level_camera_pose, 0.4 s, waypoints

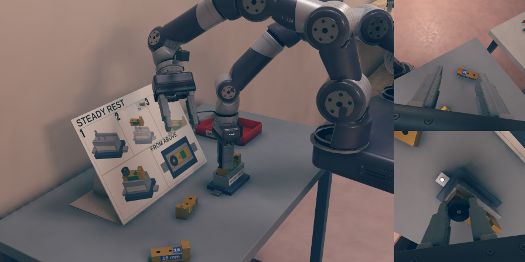R 79 670 1299, 0 100 0, -29 0 96, 31. L -37 462 1091, 20 70 -69, -96 1 -27, 52. Base. Camera 756, 0 40 91, 100 0 0
R520667575500600500471500596031 L491616523520570431404501473052 B500500500

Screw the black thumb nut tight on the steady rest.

R520667575500600500428500570046
